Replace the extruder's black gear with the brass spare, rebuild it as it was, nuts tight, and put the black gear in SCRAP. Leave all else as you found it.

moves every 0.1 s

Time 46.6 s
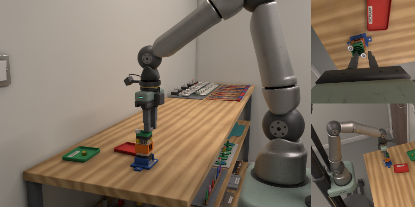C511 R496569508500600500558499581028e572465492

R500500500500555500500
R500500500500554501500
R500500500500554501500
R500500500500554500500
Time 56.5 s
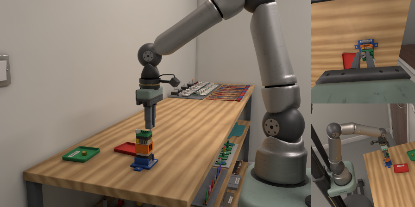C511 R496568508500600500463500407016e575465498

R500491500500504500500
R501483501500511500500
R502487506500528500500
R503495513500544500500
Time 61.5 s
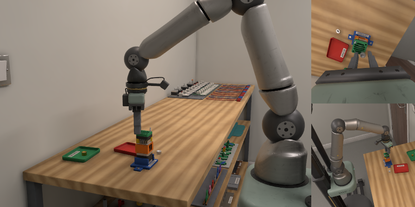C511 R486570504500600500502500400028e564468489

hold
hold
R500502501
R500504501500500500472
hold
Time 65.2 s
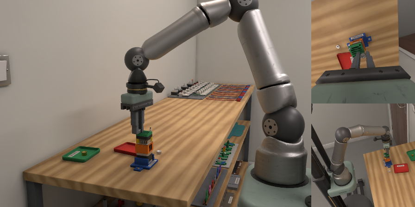C511 R486571504500600500455500411016e567472513

R500499500500450500512
R500499500500469500500e501507517
R501500500500489500500
R500500500
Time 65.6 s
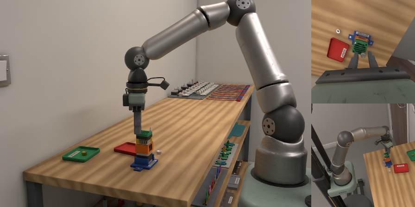C511 R486570504500600500502500400028e567474520

R500500499500504500500
R500500500500524500500
R500500500500544500500
R500500500500553500500
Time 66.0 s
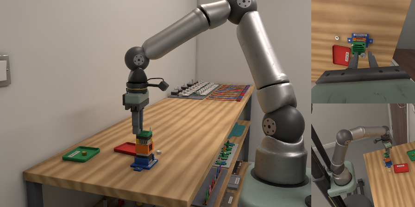C511 R486570504500600500467500405028e567472516

R500500500500555500500
R500499500500554500500
R500499500500554500500
R500500500500554500500
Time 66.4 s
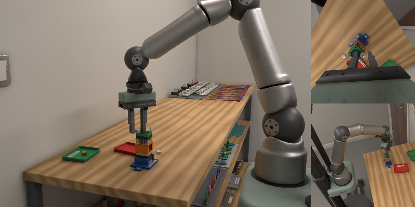C511 R486570504500600500408500461028e566470508

R500500499500554500500
R500500500500554500500
R500500500500555500500
R500500500500555500500
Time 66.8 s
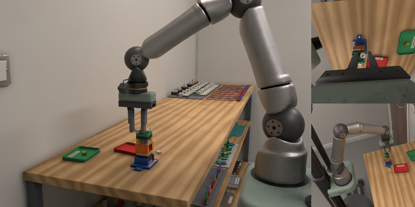C511 R486570504500600500409500542028e566469502

R500500500500554500500
R500499500500554500500
R500500500500554500500
R500500500500554500500
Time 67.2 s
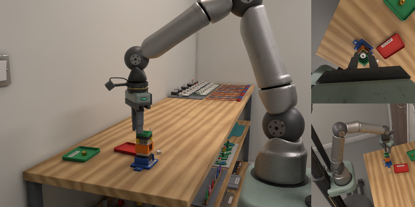C511 R486570504500600500470500596028e565468499

R500500500500555500500
R500499500500555500500
R500499500500554500500
R500500500500554500500e500500498
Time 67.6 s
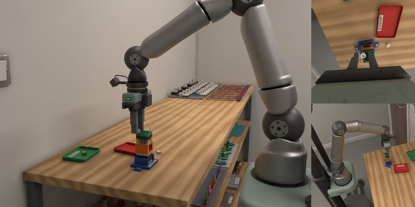C511 R486570504500600500551500586028e565468496

R500500500500554500500
R500500500500555500500
R500500499500555500500
R500500500500554500500
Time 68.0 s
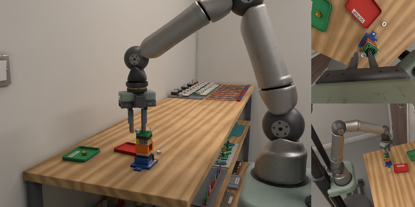C511 R486570504500600500598500519028e565468494

R500500501500554500500
R500500500500555500500
R500500500500555501500
R500499500500554501500
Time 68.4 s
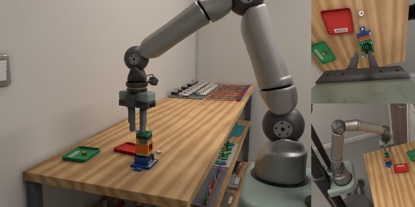C511 R486570504500600500580500440028e564467492

R501499500500554500500
R500500500500554500500
R500500500500550500500
R500500500500531500500
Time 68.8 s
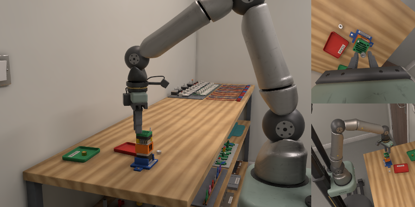C511 R486569504500600500512500401028e564467489

R500500500500511500500
hold
hold
R500500500500500500471
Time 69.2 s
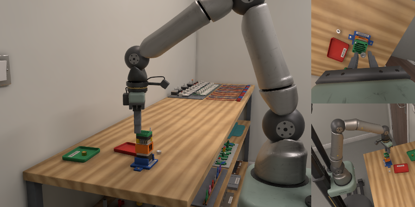C511 R486569504500600500502500400028e564467489

hold
hold
hold
R500500500500496500500
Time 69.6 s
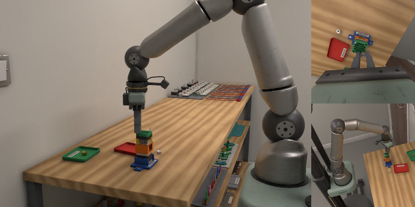C511 R486569504500600500502500400017e564467489

R500500500500476500500
R500500500500456500500
R500500500500447500500
R500500500500446500500
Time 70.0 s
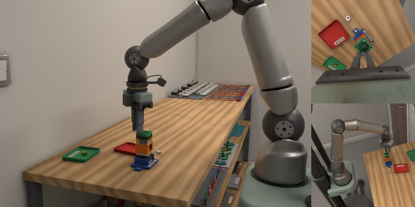C511 R486569504500600500563500422017e564467490

R500500500500446500500e501500508
R500500500501445500500
R500500500500445500500
R500500500500446500500
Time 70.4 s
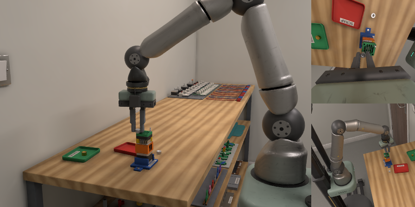C511 R486569504500600500600500495017e565467493

R500500500500446500500
R500500500500445500500
R500500500500445500500
R499500500500446500500
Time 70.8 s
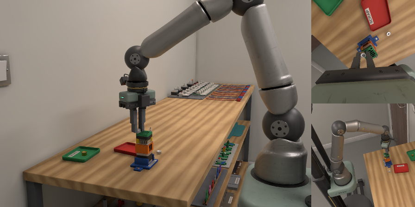C511 R486569504500600500571500571017e565468495

R499500500500446500500
R499500500500445500500
R499500500500445500500
R499500500500446500500e501502509
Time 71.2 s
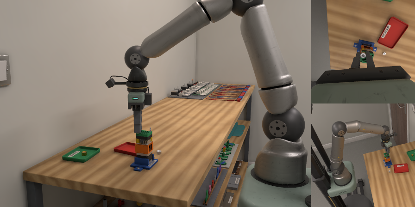C511 R486569504500600500495500600017e565468497

R499500500500446500500
R499500500500445500500
R499500500500445500500
R499500500500446500500
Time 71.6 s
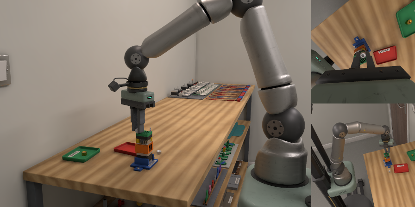C511 R486569504500600500422500563017e566468501

R499500500500446500500
R499500500500445500500
R500500500500445500500e501502513
R500500500500446500500
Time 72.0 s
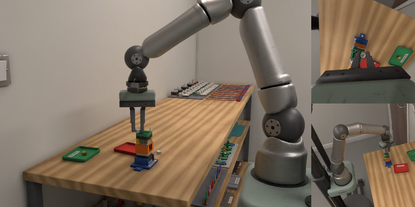C511 R486569504500600500401500485017e566469505

R500501500500446500500
R500501500500445500500
R500501500500445500500
R500501500500446500500
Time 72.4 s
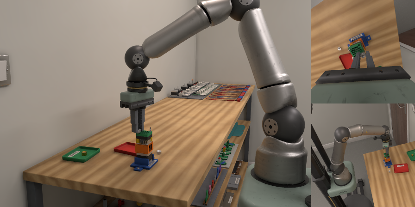C511 R486569504500600500445500416017e567470511

R500501500500446499500
R500501500500449499511e500511526
R500501500500469500500
R500501500500490500500
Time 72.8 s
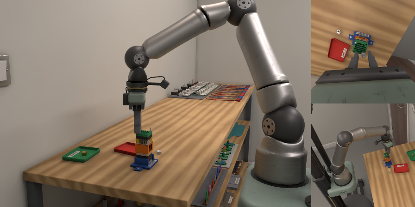C511 R486569504500600500501500400028e567474519

hold
R500500500500504500500
R500500500500523500500
R500500500500544500500
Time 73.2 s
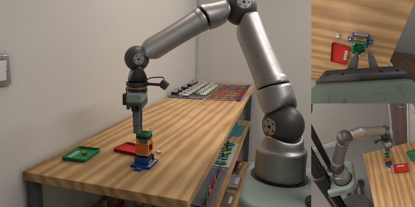C511 R486570504500600500477500403028e567473518

R499500500500553500500
R500499500500554500500
R500500500500554500500
R500500500500555500500
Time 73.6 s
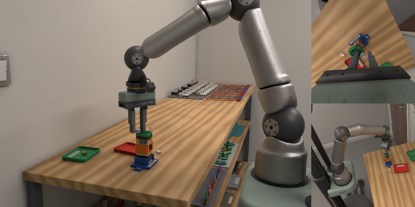C511 R486570504500600500413500451028e567470509

R500500500500555500500
R500500500500554500500
R500500500500554500500
R500500500501555500500
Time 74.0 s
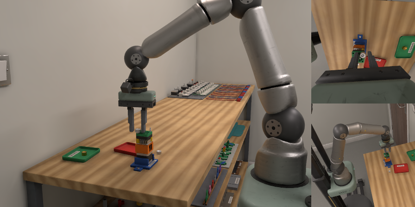C511 R486569504500600500405500533028e566469503

R500500500501555500500
R500500500500554500500
R500500500500554500500
R500500500500554500500e500499496
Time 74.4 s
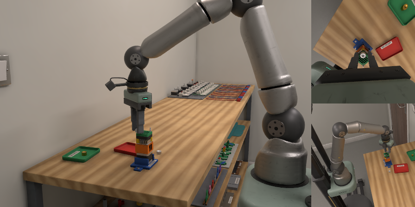C511 R486569504500600500461500592028e566468499

R500500500500554500500
R500500501500555500500
R500500499500555500500
R500500500500554500500
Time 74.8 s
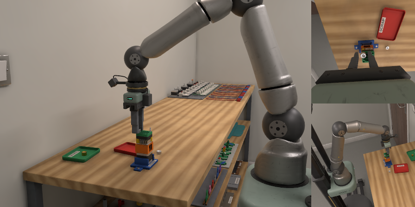C511 R486569504500600500542500591028e565468497

R500500500500554500500
R500500500500554501500
R500500500500554500500
R500500500500555500500
